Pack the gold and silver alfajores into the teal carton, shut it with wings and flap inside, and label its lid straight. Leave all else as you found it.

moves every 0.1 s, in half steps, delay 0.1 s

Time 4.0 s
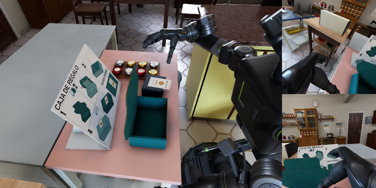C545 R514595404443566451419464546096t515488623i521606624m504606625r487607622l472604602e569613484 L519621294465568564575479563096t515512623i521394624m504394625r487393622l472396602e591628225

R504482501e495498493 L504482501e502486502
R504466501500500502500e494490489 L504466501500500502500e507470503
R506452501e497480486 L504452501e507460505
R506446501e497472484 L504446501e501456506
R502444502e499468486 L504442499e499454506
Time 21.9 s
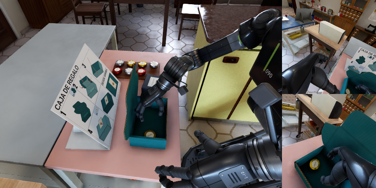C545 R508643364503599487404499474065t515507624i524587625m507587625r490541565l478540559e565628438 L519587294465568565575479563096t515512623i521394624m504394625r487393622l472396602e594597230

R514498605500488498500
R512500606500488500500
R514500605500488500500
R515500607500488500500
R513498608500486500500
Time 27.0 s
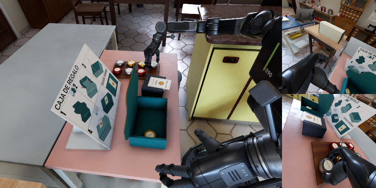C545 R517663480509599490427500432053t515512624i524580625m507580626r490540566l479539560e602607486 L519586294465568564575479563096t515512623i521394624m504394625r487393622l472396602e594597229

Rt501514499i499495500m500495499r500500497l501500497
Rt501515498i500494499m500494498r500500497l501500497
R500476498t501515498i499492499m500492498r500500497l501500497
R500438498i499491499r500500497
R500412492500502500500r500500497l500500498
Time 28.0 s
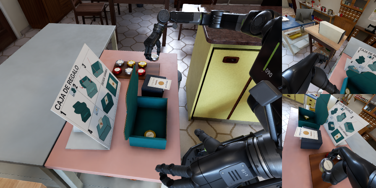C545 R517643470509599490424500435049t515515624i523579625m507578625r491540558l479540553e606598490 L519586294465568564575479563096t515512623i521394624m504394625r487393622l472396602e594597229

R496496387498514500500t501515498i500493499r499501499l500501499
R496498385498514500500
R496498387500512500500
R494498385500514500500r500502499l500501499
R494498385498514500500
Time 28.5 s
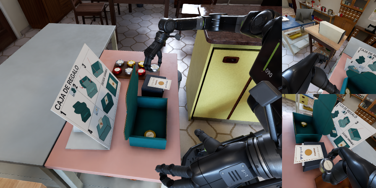C545 R516643441508599489417500445049t514515624i524579625m507578625r490541557l478541552e604601489 L519586294465568564575479563096t515512623i521394624m504394625r487393622l472396602e594597229

R494498387498514500500
R494496387500514500500
R495496389500514500500
R492498385500514500500
R492498385500514500500
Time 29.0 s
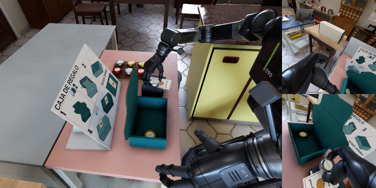C545 R514642411506599488410500456049t514515624i524579625m507578625r490543556l478542551e591613479 L519586294465568564575479563096t515512623i521394624m504394625r487393622l472396602e594597229

R490498388500514500500
R490498388498514502500
R490498388498516502500
R491498390500516500500
R491498390500514500500t502515498m499494499
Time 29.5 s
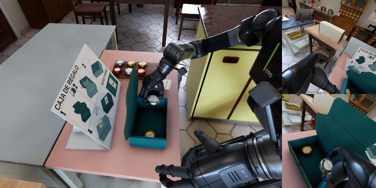C545 R511642381504599486405500468049t514515624i524579625m507578625r490543556l478542551e575624458 L519587294465568564575479563096t515512623i521394624m504394625r487393622l472396602e594597230

R490498388500514500500
R490502394500512500500e457506404
R488508405500508502500e466500417
R490510437
R497504472
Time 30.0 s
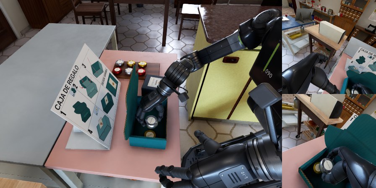C545 R507644354503599487402500478049t515515624i524579625m506578625r490543556l478542551e562627433 L519587293465568564575479563096t515512623i521394624m504394625r487393622l472396602e594597230

hold
hold
hold
hold
hold
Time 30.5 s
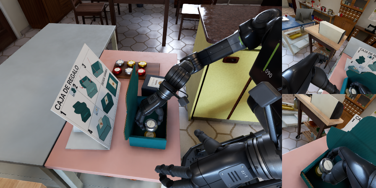C545 R507644352503599486402500478049t515515624i524579625m506578625r490543556l478542551e562627430 L519587294465568564575479563096t515512623i521394624m504394625r487393622l472396602e594597230

hold
R503498504
hold
R501498504
hold
hold
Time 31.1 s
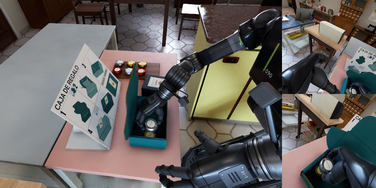C545 R507644352503599486402500478049t515515624i524579625m506578625r490543556l478542551e562627430 L519587294465568564575479563096t515512623i521394624m504394625r487393622l472396602e594597230

R498528502
R496556503
R498566502
R500554502
R500540502
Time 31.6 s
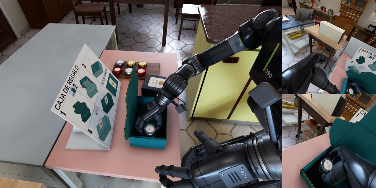C545 R506655352503599487402500478049t515515624i524579625m506578625r490543556l478542551e565631431 L519587294465568564575479563096t515512623i521394624m504394625r487393622l472396602e594597230

R500522502
R502510502
R502502502
hold
hold
Rt500508499i500496500m500497500
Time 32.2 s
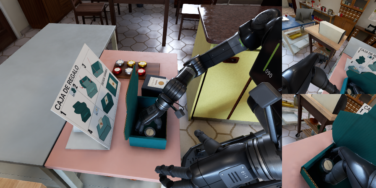C545 R506660352503599487402500478049t515515624i524579625m506578625r490543556l478542551e567633431 L519587294465568565575479563096t515512623i521394624m504394625r487393622l472396602e594597230

Rt499500500i500500501m500499500
Rt500499500i500501500m500501500
Rt500498500i500501500m500501500
Rt500499500i500502500m500502500
Rt500498500i500503500m500503500
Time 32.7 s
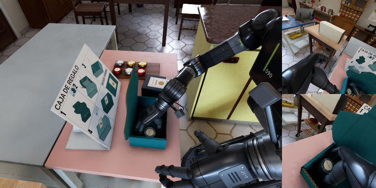C545 R506660352503599487402500478054t515512624i524581626m506580625r490543556l478542551e567633431 L519587294465568564575479563096t515512623i521394624m504394625r487393622l472396602e594597230

Rt500494500i500506500m500506500r500499504l500499503
Rt500495500i500504500
Rt500497500m500503500r500498507l501498506
Rl500499503
R500476502r500501503l500500503
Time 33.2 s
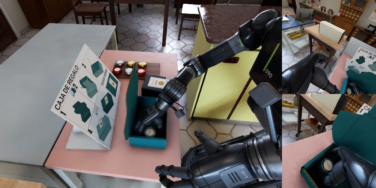C545 R506660352503599487402500478064t515507624i524586626m506586625r490541562l478540556e567633431 L519587294465568564575479563096t515512623i521394624m504394625r487393622l472396602e594597230

R500438502r500500502l500500502
R502416510r500500502
R507422523502498500500r500499502
R508446549504496499500l501500501e489476539
R511470579504494501500e507482566
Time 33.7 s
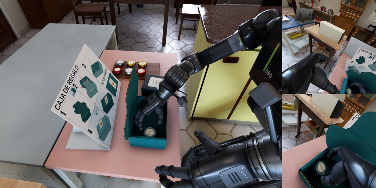C545 R506645355503599487403500477064t515507624i524586626m506586625r490541565l478540558e563629431 L519587294465568565575479563096t515512623i521394624m504394625r487393622l472396602e594597230

R513490599507494503500e526488583
R514498605507492503500l500499501e535488587
R514498603507492503500
R516500603507492503500
R514498603507492503500
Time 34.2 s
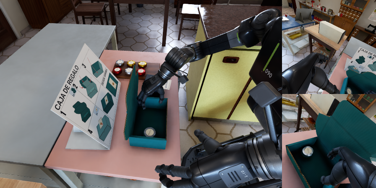C545 R510643381501600493404499471064t515507624i524586626m506586625r490540566l479539560e570625452 L519587294465568565575479563096t515512623i521394624m504394625r487393622l472396602e594597230

R514500605509492502500
R515498607509492502500
R513498608507492503500
R508500606507492503500
R504500605507492503500
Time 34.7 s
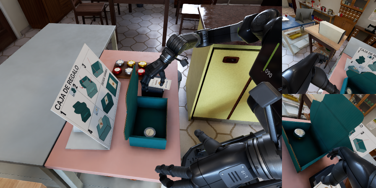C545 R513642409498600500407498464064t515507624i524586626m506586625r490540566l479539560e585616474 L519586294465568565575479563096t515512623i521394624m504394625r487393622l472396602e594597229

R500500604509492502500
R493498601509492502500
R487498598509490502500
R480500598509490502500
R476500594507492503500
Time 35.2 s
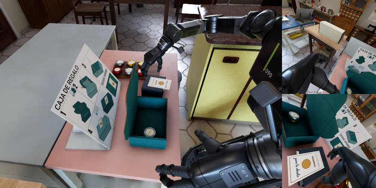C545 R512643436495600507410499456064t515507624i524586626m506586625r490540566l479539560e599603487 L519586294465568564575479563096t515512623i521394624m504394625r487393622l472396602e594597229

R469500594507492505500
R466500596509490504500
R463500601511490504500
R466504598509492502500
R472510589507494503500
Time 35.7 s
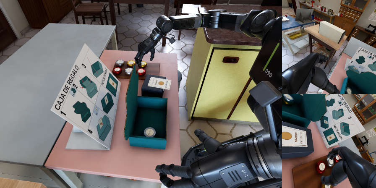C545 R503643462491599514414500449064t515507624i524586626m506586625r490540566l479539560e602597490 L519586294465568564575479563096t515512623i521394624m504394625r487393622l472396602e594597230

R482520583505494503500
R491528577
R495526560
R499512529
hold
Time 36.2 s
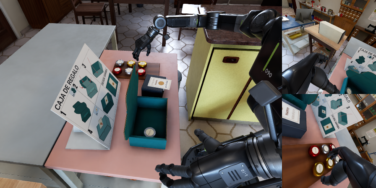C545 R500649482490598515416500446064t515507624i524586626m506586625r490540566l479539560e600599489 L519586294465568564575479563096t515512623i521394624m504394625r487393622l472396602e594597230

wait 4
R500498498
hold
hold
R500498498
hold
hold
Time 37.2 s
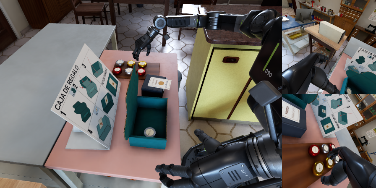C545 R499649481489598516416500446064t515507624i524586626m506586625r490540566l479539560e600599489 L519586294465568564575479563096t515512623i521394624m504394625r487393622l472396602e594597230

R500528498500490500500t500498500i500503500m500503500
R498554498500482500500
R498562498500486500500m500502500
R500548500
R502534500
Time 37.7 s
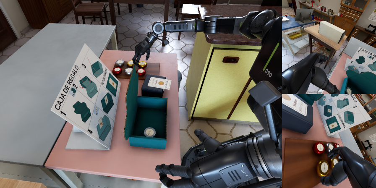C545 R499659481488598515421500439068t515505624i524589626m506589625r490540566l479539560e599604487 L519586294465568564575479563096t515512623i521394624m504394625r487393622l472396602e594597230

R502522498
R500510498
R500502500
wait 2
Rt500505500i499496500m500495500
hold
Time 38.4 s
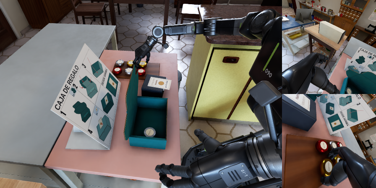C545 R499663481488598515421500439069t515505624i524589626m506589625r490540566l479539560e598606485 L519586294465568564575479563096t515512623i521394624m504394625r487393622l472396602e594597230

Rm500495500
Rt500504500i500496500m500495500
Rt500504500m500495500
Rt500504500i500496500m500495500
Rt500504500i500496500m500495500
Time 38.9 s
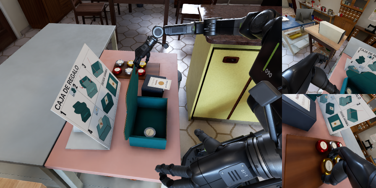C545 R499663481488598515421500439055t515512624i523582626m506581625r490540566l479539560e598606485 L519586294465568564575479563096t515512623i521394624m504394625r487393622l472396602e594597230

Rt500499500i500496500m500500499
Rt500501500i500500499m500499500
Rt501507499i500498499m500497499r500500499l500500499
Rt501514499i500496500m500494499r500500497l501500497
Rt501515499i500494500m500493499
R502476500i499493500r500500497l501501497e502484508
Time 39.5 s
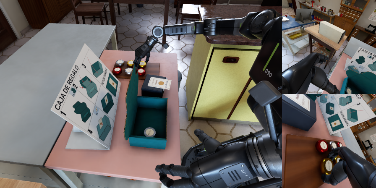C545 R499663481488598515421500439052t515513624i524580625m506579625r490540565l479539558e598606485 L519586294465568564575479563096t515512623i521394624m504394625r487393622l472396602e594597230

R502438500t500514498i499491499m500491498r500500497l501501497e503466516
R503412493t500515498m500490498
R506412480500502500500r500500497l500500498
R513430461500504500500
R520454437500508500500m500492498r500501497l500500498
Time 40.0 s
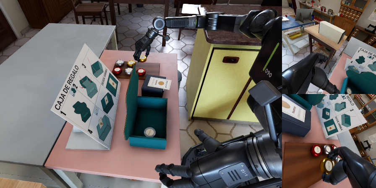C545 R500649480488598515420500439049t515514625i523578625m506577625r490540560l479540554e600599489 L519586294465568564575479563096t515512623i521394624m504394625r487393622l472396602e594597230

R527478417500510498500
R532490402500510498500
R534496392500512500500r499501498l500501499
R534498390498512500500
R532498390498512500500
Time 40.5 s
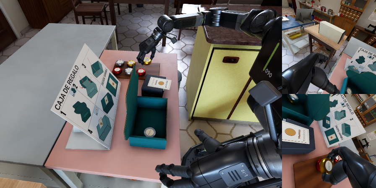C545 R506643458490598517416500446049t515514625i523578625m506577625r490541557l479540552e603595491 L519586294465568564575479563096t515512623i521394624m504394625r487393622l472396602e594597230

R528498393500512500500r500502499l500501499
R522498392500512500500
R515498391498514498500
R511498388498514498500
R505498387500512500500
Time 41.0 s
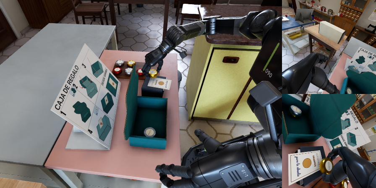C545 R513643430492598517410500456049t515514625i523578625m506577625r490543556l478542551e596606485 L519586294465568564575479563096t515512623i521394624m504394625r487393622l472396602e594597230

R499498388502512500500
R493498389500514500500
R488498388500514500500
R486498387500512500500
R486498387500512500500
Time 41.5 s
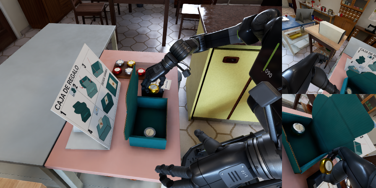C545 R512643400494598518405500468049t515514625i523578625m506577625r490543556l478542551e576621463 L519587294465568564575479563096t515512623i521394624m504394625r487393622l472396602e594597230

R486498387500514500500
R485502393500512500500e449506396
R484508407e463500415
R488510437500502502500
R497506472
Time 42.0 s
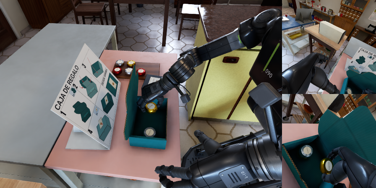C545 R507643371496598519403501478049t515514625i523578625m506577625r490543556l478542551e561625436 L519587294465568564575479563096t515512623i521394624m504394625r487393622l472396602e594597230

hold
R503498504498500500500
hold
hold
hold
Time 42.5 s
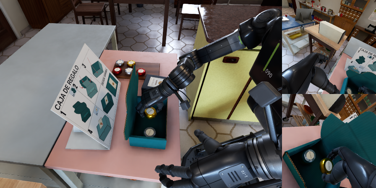C545 R507644368496598519402500478049t515514625i523578625m506577625r490543556l478542551e561625433 L519587294465568564575479563096t515512623i521394624m504394625r487393622l472396602e594597230

R501498504
hold
hold
hold
hold
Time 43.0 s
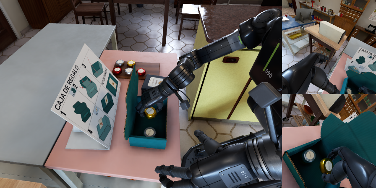C545 R507644368496598518402500478049t515514625i523578625m506577625r490543556l478542551e561625433 L519587294465568564575479563096t515512623i521394624m504394625r487393622l472396602e594597230

R498530502
R496560503
R498576502
R500570502
R502556502
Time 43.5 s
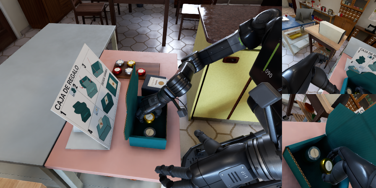C545 R506657368496598519402500478049t515514625i523578625m506577625r490543556l478542551e564629434 L519587294465568564575479563096t515512623i521394624m504394625r487393622l472396602e594597230

R502540502
R500524502
R502516502
hold
R500500502
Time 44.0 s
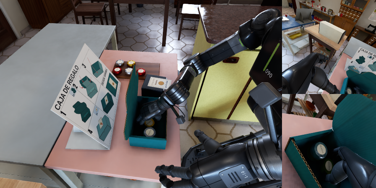C545 R506666368496598519402500478049t515514625i523578625m506577625r490543556l478542551e568632434 L519587294465568565575479563096t515512623i521394624m504394625r487393622l472396602e594597230

Rt502515497
hold
hold
Rt500508500i500497500m500496499
Rt499500500i500499500m500500501
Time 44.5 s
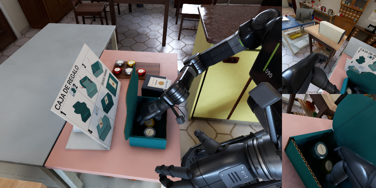C545 R506666368496598518402500478049t516514624i524578625m506577625r490543556l478542551e568632434 L519587294465568564575479563096t515512623i521394624m504394625r487393622l472396602e594597230

Rt499499500i500501500m500501500
Rt499499500i500502500m500502500
Rt500499500i500502500m500502499
Rt500498500i500503500m500503500
Rt500495500i500506500m500507500r500498504l500499503
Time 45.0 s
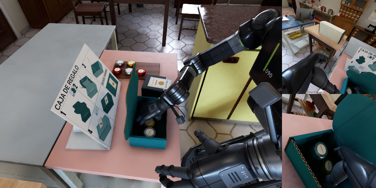C545 R506666368496598518402500478054t515511624i524581625m506580625r490543556l478542551e568632434 L519587294465568564575479563096t515512623i521394624m504394625r487393622l472396602e594597230

Rt500496500i500505500
Rr500498507l501498506
Rr500500504l500499504
R502476502r500500504l500500503
R502434502l500500502e475476499
